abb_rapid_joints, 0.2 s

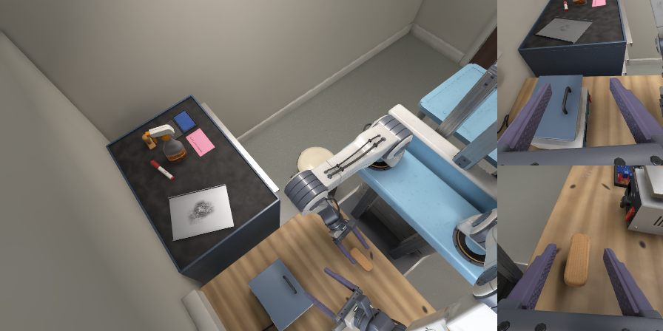R joints 1 74 133 100 58 -32, 482 15 68, -9 84 -54, 99 11 0, 65. L joints 4 40 119 86 61 19, 701 2 274, 18 -86 -47, -98 -16 -9, 80. Torso joints 868. Camera 846 -10 1213, -20 -41 -89, -80 59 -9
T_ROB_R: MoveAbsJ [0.8,73.8,133.2,100.2,58.1,-32.0], vmax, fine, tool0;
T_ROB_R: g_MoveTo 65.0;
T_ROB_L: MoveAbsJ [4.0,39.7,118.6,85.8,61.0,18.9], vmax, fine, tool0;
T_ROB_L: g_MoveTo 80.0;
Set_torso [867.5];

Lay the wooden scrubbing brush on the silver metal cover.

T_ROB_R: MoveAbsJ [-4.3,79.9,128.4,105.3,60.7,-33.1], vmax, fine, tool0;
